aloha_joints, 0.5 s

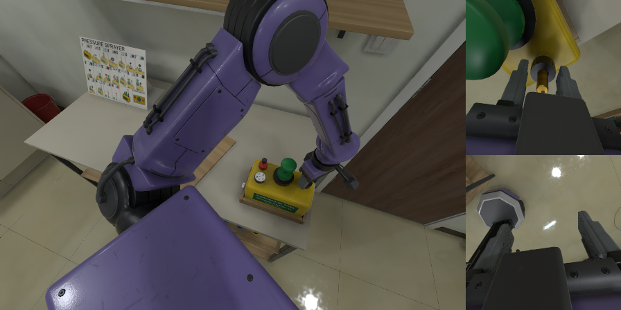R joints 153 6 -54 79 48 -95 -26, 416 -569 465, 0 0 -100, 0 -100 0, 94. L joints 137 -8 20 104 -4 -40 115, 469 94 179, 0 0 -100, 96 -28 0, 42. Torso joints 825. Base. Head 48 56. Camera 98 52 749, 37 42 -83, 74 -67 0
[2.386, -0.137, 0.341, 1.807, -0.067, -0.692, 2.008, 0.45, 2.663, 0.103, -0.937, 1.387, 0.831, -1.664, -0.460, 1.00, 0.825, 0.000, 0.000, 0.000, 0.839, 0.977]

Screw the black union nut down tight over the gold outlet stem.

[2.357, -0.059, 0.393, 1.807, -0.228, -0.720, 1.745, 0.29, 2.663, 0.102, -0.937, 1.386, 0.831, -1.667, -0.458, 1.00, 0.824, 0.000, 0.000, 0.000, 0.839, 0.977]
